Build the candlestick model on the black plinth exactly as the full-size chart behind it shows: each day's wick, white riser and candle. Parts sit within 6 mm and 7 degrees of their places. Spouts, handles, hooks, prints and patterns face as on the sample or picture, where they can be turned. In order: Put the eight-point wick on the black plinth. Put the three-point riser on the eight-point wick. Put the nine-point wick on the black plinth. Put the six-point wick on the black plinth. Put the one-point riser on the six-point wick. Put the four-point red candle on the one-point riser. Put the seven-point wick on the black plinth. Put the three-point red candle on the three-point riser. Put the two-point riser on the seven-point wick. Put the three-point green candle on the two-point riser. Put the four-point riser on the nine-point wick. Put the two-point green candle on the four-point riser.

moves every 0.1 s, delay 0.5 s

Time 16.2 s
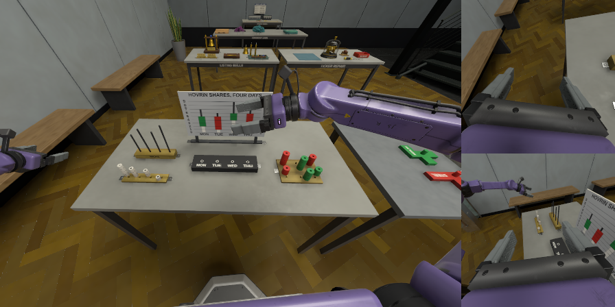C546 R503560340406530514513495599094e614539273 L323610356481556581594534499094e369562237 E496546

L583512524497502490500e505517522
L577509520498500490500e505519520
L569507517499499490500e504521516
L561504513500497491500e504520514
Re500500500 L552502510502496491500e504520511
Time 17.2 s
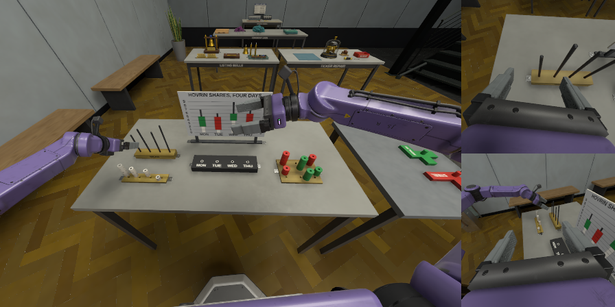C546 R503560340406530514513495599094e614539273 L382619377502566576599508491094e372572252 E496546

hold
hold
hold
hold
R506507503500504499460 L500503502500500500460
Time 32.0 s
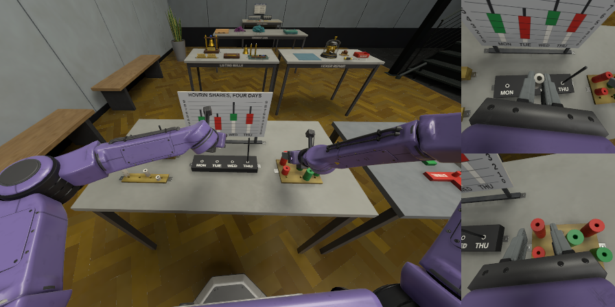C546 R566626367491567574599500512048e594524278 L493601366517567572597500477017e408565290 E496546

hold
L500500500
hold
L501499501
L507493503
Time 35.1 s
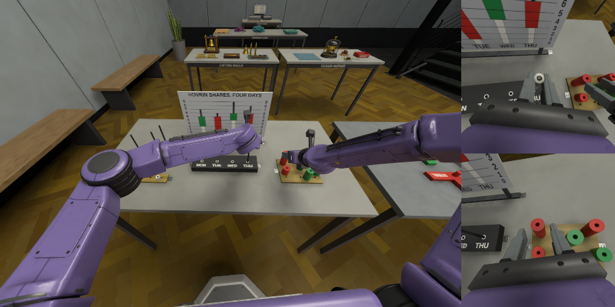C546 R566625367491567574599500512048e594524278 L521615372520567571596500473017e434572297 E496546

L500511499500500500517
hold
hold
hold
hold
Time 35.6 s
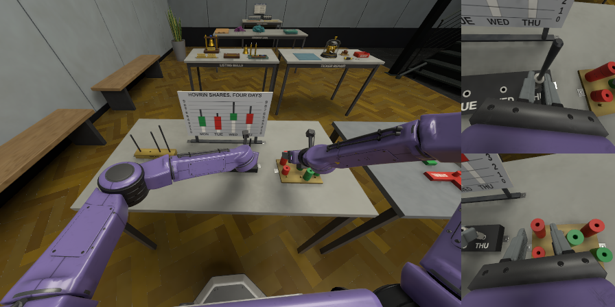C546 R566625367491567574599500512048e594524278 L521633372520567571596500473017e435581297 E496546

hold
L497494490
L493489480
L488485473
L481485472
L467485479500499500500
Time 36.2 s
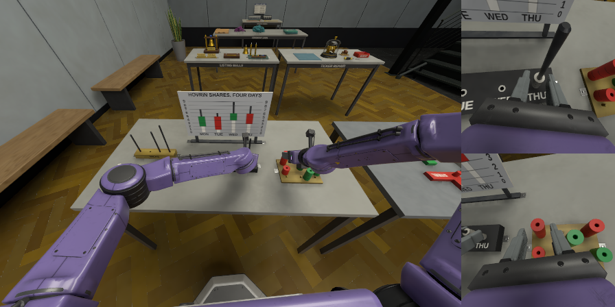C546 R566625367491567574599500512048e594524278 L521634372520567571596500473034e435582297 E496546

L452486487501498500495
L437487495501496500500
L428488501501496500500e441494481
L423488505501495500500e440497476
L421488508501495500500
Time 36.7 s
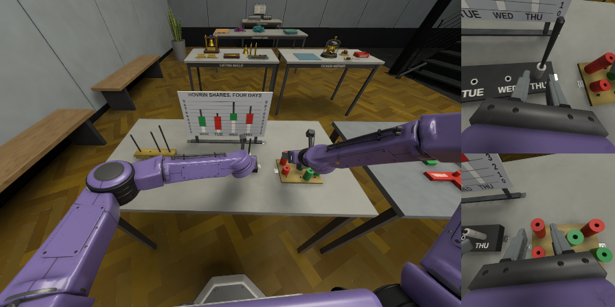C546 R566625367491567574599500512048e594524278 L516629363520567572596500473034e427578296 E496546

L421488510501495500500
L422489512501495500500
L423489514501496500500
L423489515501496500500
L423489517501496500500
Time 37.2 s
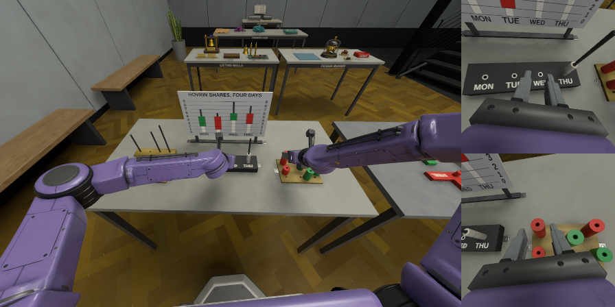C546 R566625367491567574599500512048e594524278 L490624363516566574598500478029e405575289 E496546

L423489518501495500500
L424488520501495500500
L424488521501495500500
L425488522501496500500
L428489522501496500500e485501479
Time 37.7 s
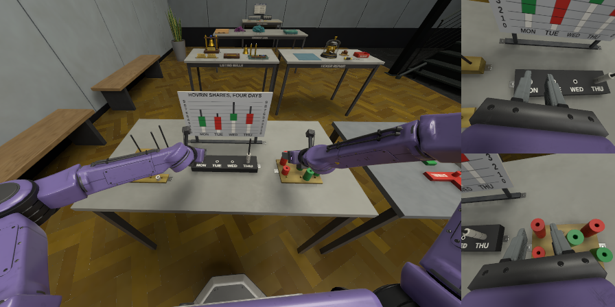C546 R566625367491567574599500512048e594524278 L460620367512565575599500484029e388573276 E496546

L438491519501497500500
L450493516501497500500
L468496510
hold
hold
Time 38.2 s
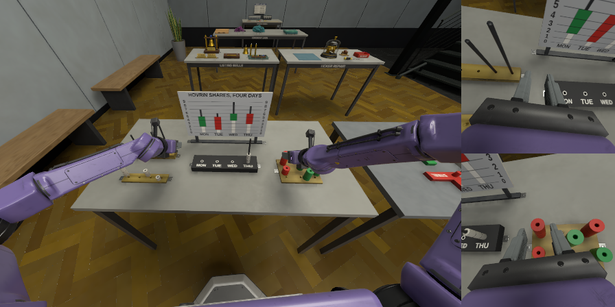C546 R566625367491567574599500512048e594524278 L431616375508564576599500489029e379572265 E496546

hold
hold
L500505506
L501511511
L502518518
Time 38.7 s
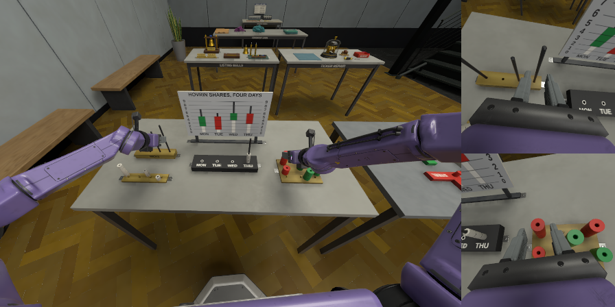C546 R566625367491567574599500512048e594524278 L418614379506563577600500492029e377572262 E496546

L502522521
L502520520
L501517516
L501510510
L501505505501500500470
L500501502
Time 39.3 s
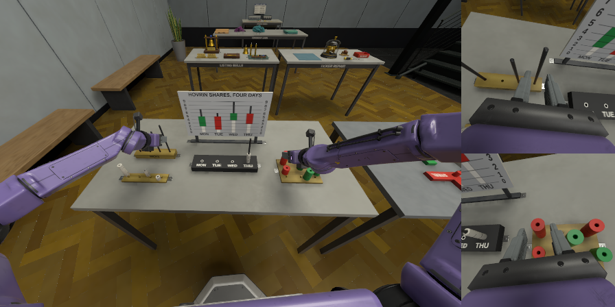C546 R566625367491567574599500512048e594524278 L418617383506563577600500492029e379574266 E496546

L500499500
hold
L500497500
L500493500
L500487500
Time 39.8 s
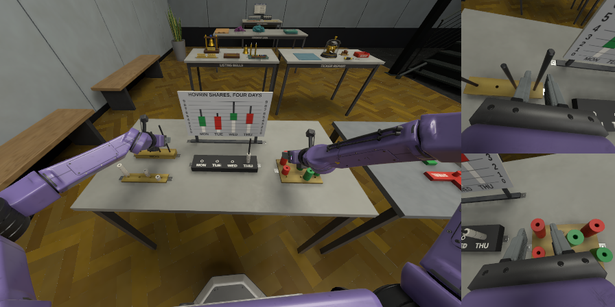C546 R566625367491567574599500512048e594524278 L419622388506563577600500492012e382575269 E496546

L500478500
L501472500
L506470498
L515473496500501500500
L531479491500503500500
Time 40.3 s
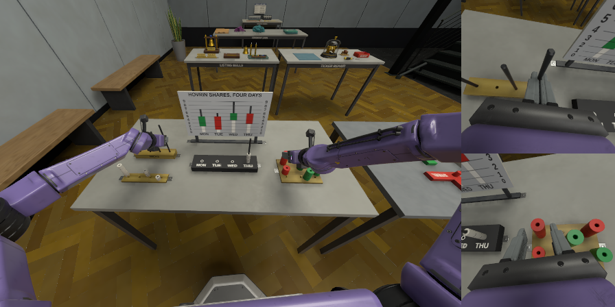C546 R566625367491567574599500512048e594524278 L419621388506563578600500492006e382575269 E496546

L546486487500505500500
L559493484500506500500
L565499482500507500500e511500513
L569502481500507500500
L569504481499507499500
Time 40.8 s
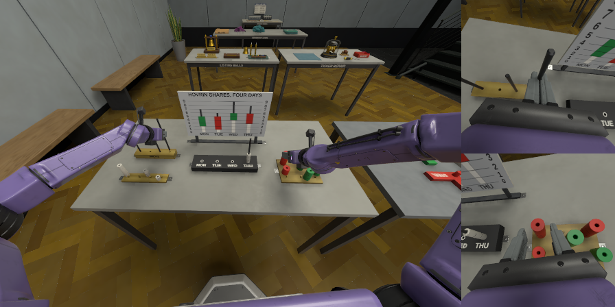C546 R566625367491567574599500512048e594524278 L421612387506563578600500492006e382571269 E496546

L570504481500507499500
L570504481500507500500
L568504481500507500500
L565503481500507500500
L556503484500506500500
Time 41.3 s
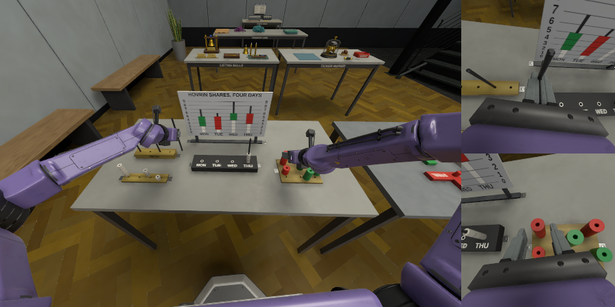C546 R566625367491567574599500512048e594524278 L444610381512563577599501484006e386570274 E496546

L545502487500505500500
L528502491
hold
L505500498
hold
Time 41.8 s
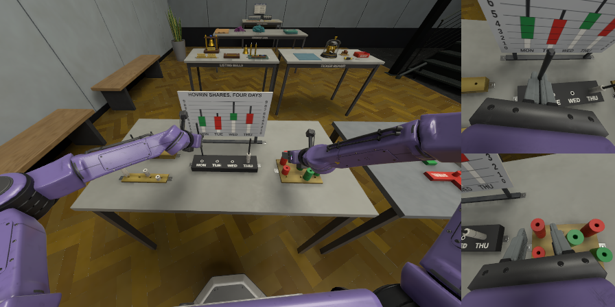C546 R566625367491567574599500512048e594524278 L470611375519563575597500475006e395569282 E496546

hold
hold
L512500500
L525500500
L543500499e532503519
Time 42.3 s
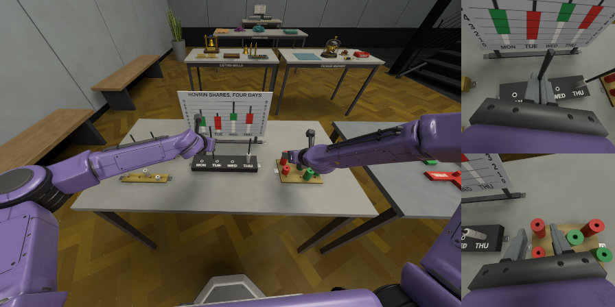C546 R566625367491567574599500512048e594524278 L479612372522563574596500472006e398569284 E496546

L555501499e541502522
L555504499
L548508498
L531512498
L517514498
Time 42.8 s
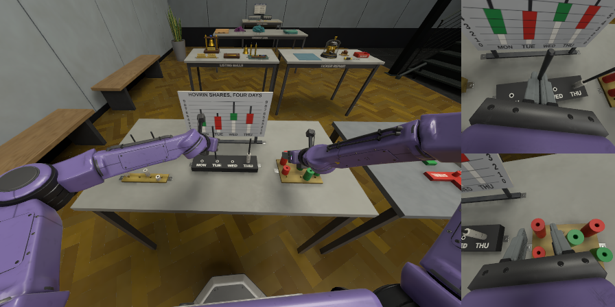C546 R566625367491567574599500512048e594524278 L485612372522563574596500472006e402569287 E496546

L506515499
L502514500
L501510500
hold
L500502500
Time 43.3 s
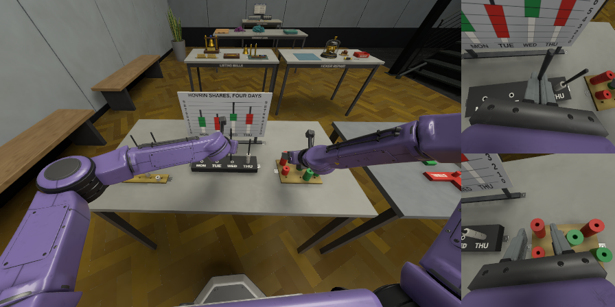C546 R566626367491567574599500512048e594524278 L501615372522563574596500472006e415571293 E496546

hold
hold
L500508500
L500514500
L500515500
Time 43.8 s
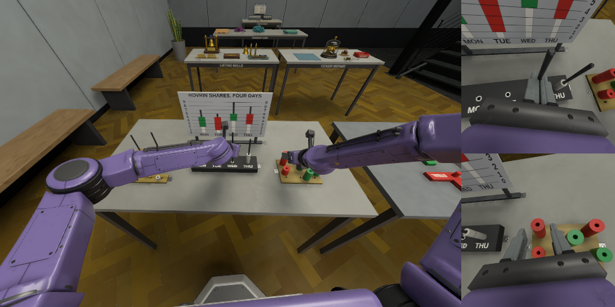C546 R566626367491567574599500512048e594524278 L502619372522563574596500471006e416573293 E496546

L500510500500500500521
hold
hold
hold
hold
hold
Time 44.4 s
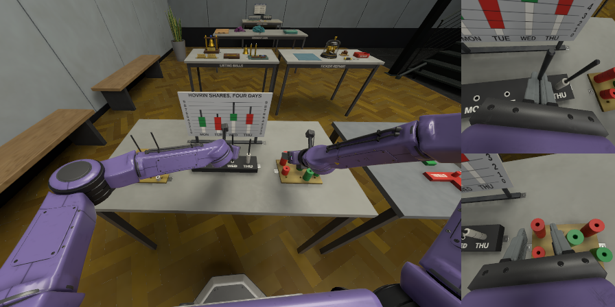C546 R566626367491567574599500512048e594524278 L502623372522563574596500472006e416575293 E496546

hold
hold
L497495490
L493490480
L487486470500499500500
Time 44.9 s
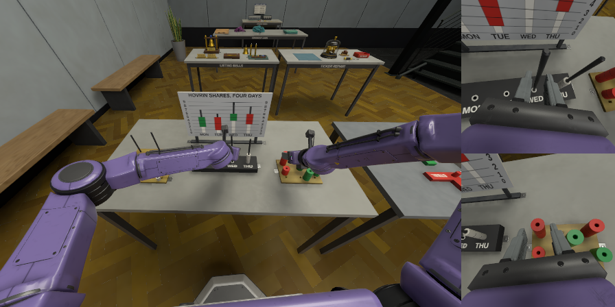C546 R566626367491567574599500512048e594524278 L502623372522563574596500472027e416575293 E496546

L480485467
L469490470500498500500
L457495477500497500500
L445501487500495500500
L435504497500494500500
L429506504500493500500
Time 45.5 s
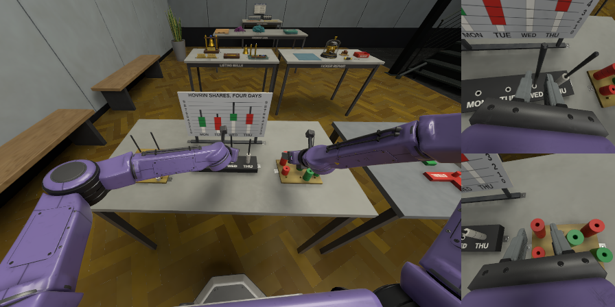C546 R566626367491567574599500512048e594524278 L500621366522563575596500472027e411572291 E496546

L426507509499493500500e458507466
L425507512499493500500
L425507514500493500500
L425507515500493500500
L425507516500493500500
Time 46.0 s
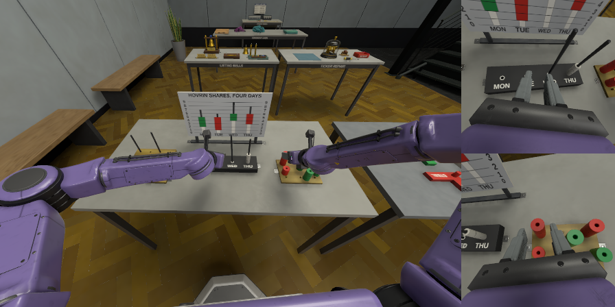C546 R566626367491567574599500512048e594524278 L482619360518563576597500477027e395571282 E496546

L425507516500494500500
L425507517500494500500
L425507517500493500500
L425506517500493500500
L426506517500493500500
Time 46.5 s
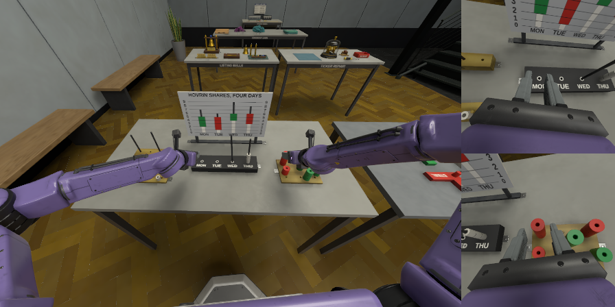C546 R566626367491567574599500512048e594524278 L453622364511563577599500486027e382573268 E496546

L426506517500493500500
L425507517500493500500e493504486
L425507516500493500500e495505490
L426507516500493500500
L430505516501494501500
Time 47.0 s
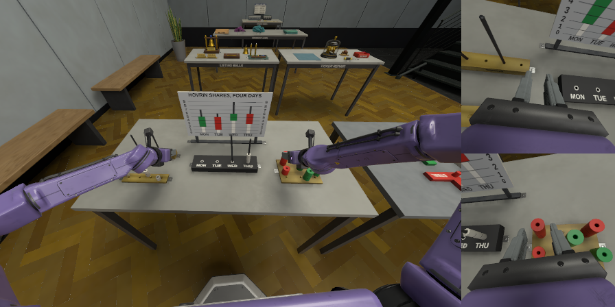C546 R566626367491567574599500512048e594524278 L424625370505563577600500494027e375574259 E496546

L439504513501495501500
L451504510501496501500
L468502506500497500500
hold
hold
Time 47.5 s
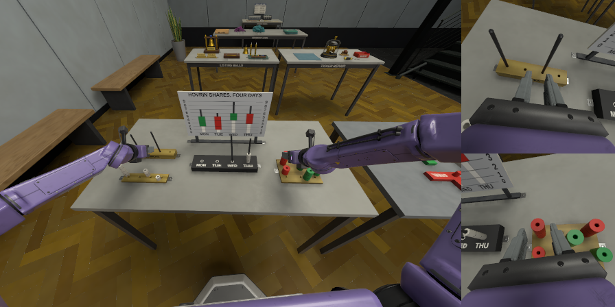C546 R566625367491567574599500512048e594524278 L396627376498563577600499503027e373574255 E496546

hold
hold
hold
L500506506
L500512512
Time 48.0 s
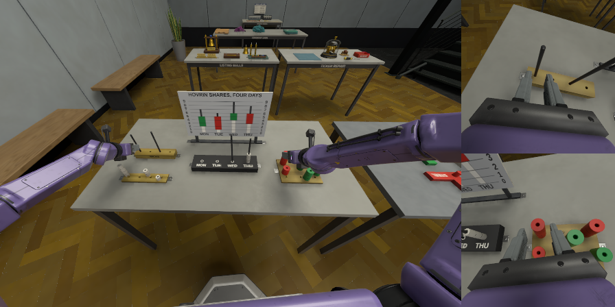C546 R566625367491567574599500512048e594524278 L380628379495563577600500507027e374575255 E496546

L499519519
L499522522
L499520520
L499516516
L499510510
L499505505501500500473
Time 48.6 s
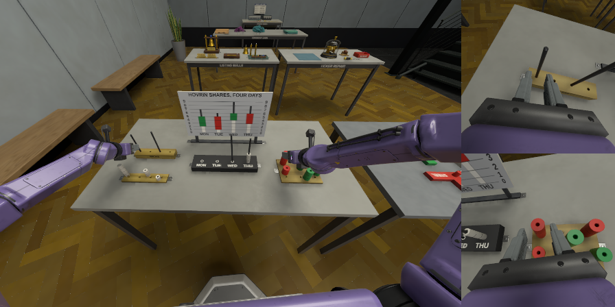C546 R566625367491567574599500512048e594524278 L380630381494563577600500507027e375576259 E496546

L500501502
hold
L500498500
L500497500
L500493500
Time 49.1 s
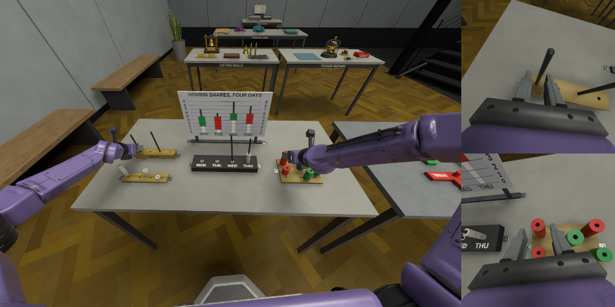C546 R566625367491567574599500512048e594524278 L380637388494563577600500507027e379578265 E496546

L500487500
L500478500
L501472500
L507470497
L515472493500501500500
